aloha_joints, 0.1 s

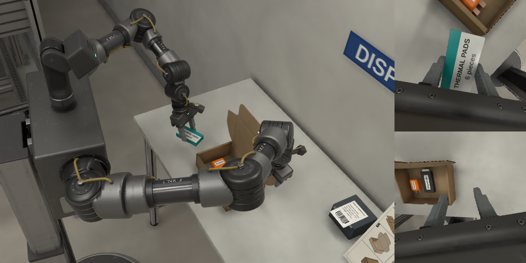R joints 103 24 -109 77 -63 16 -50, 650 -176 1136, 14 23 -96, 30 -94 -18, 49. L joints 91 42 -114 115 -52 -15 -76, 490 224 995, 18 -21 -96, -81 -59 -2, 53. Torso joints 884. Base. Camera 88 -950 2260, 25 66 -71, 95 -32 4
[1.581, 0.725, -1.994, 2.000, -0.915, -0.257, -1.326, 0.48, 1.802, 0.416, -1.903, 1.346, -1.102, 0.274, -0.872, 0.44, 0.884, 0.000, 0.000, 0.000]

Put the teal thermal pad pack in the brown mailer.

[1.622, 0.576, -1.982, 1.983, -0.971, -0.298, -0.971, 0.39, 1.804, 0.414, -1.902, 1.346, -1.103, 0.274, -0.871, 0.44, 0.884, 0.000, 0.000, 0.000]
